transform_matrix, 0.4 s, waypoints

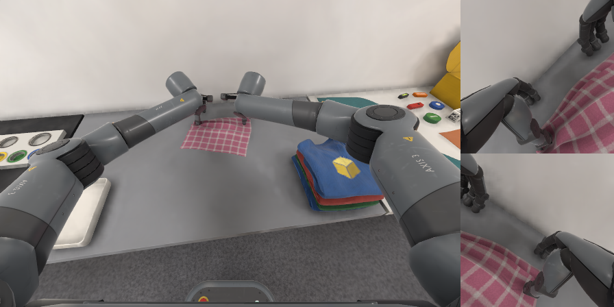R 755 -60 798, 0 -2 -100, 100 -7 0, 62, tips 17 8 124, 27 86 125, 6 86 125, -16 86 121. L 758 129 796, 0 0 -100, -100 8 0, 67, tips 17 -3 124, 27 -85 124, 6 -87 124, -16 -86 121. Base. Head 0 50. Camera 127 0 1296, 64 0 -77, 0 -100 0
right matrix: 0.071 0.997 -0.001 0.755 0.997 -0.071 -0.017 -0.060 -0.017 0.000 -1.000 0.798; gripper: 0.062; thumb: 0.017 0.008 0.124; index: 0.027 0.086 0.125; middle: 0.006 0.086 0.125; ring: -0.016 0.086 0.121
left matrix: -0.078 -0.997 0.004 0.758 -0.997 0.078 -0.003 0.129 0.003 -0.004 -1.000 0.796; gripper: 0.067; thumb: 0.017 -0.003 0.124; index: 0.027 -0.085 0.124; middle: 0.006 -0.087 0.124; ring: -0.016 -0.086 0.121
base: 0.000 0.000 0.000
head: 0.001 0.873

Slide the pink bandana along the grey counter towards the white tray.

right matrix: 0.067 0.998 -0.003 0.755 0.998 -0.067 -0.018 -0.060 -0.018 -0.001 -1.000 0.804; thumb: 0.017 0.007 0.124; index: 0.028 0.086 0.125; ring: -0.017 0.086 0.121
left matrix: -0.074 -0.997 0.001 0.758 -0.997 0.074 -0.003 0.129 0.002 -0.001 -1.000 0.801; gripper: 0.060; thumb: 0.017 -0.009 0.124; index: 0.027 -0.086 0.124; middle: 0.006 -0.086 0.124; ring: -0.017 -0.087 0.121
head: 0.001 0.871
